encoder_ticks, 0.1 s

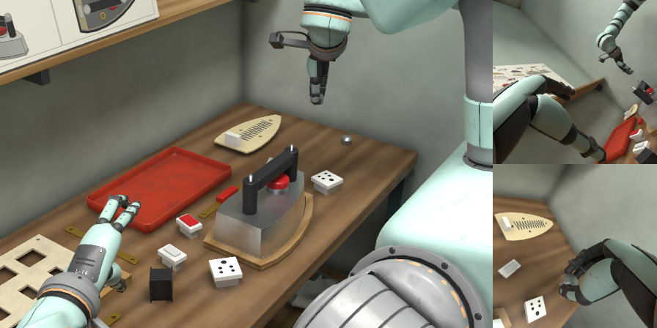R joints 139 89 -125 122 -136 107 -95, 475 -369 187, 0 1 -100, 40 -91 -1, 15, tips 12 25 104, 20 51 105, 5 54 105. L joints 29 79 -32 126 11 23 49, 447 138 165, 34 -78 -53, -22 49 -85, 81, tips 13 10 103, 18 -89 104, 3 -90 105. Torso joints 173. Base. Camera -43 596 650, 50 -72 -49, -82 -58 3
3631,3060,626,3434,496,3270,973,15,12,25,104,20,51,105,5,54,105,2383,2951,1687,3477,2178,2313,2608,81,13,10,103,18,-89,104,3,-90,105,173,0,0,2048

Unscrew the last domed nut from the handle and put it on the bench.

3558,2986,624,3308,541,3371,1123,0,14,38,100,19,44,103,5,47,102,2385,2951,1687,3477,2178,2313,2609,81,13,10,103,18,-89,104,3,-90,105,173,0,0,2048
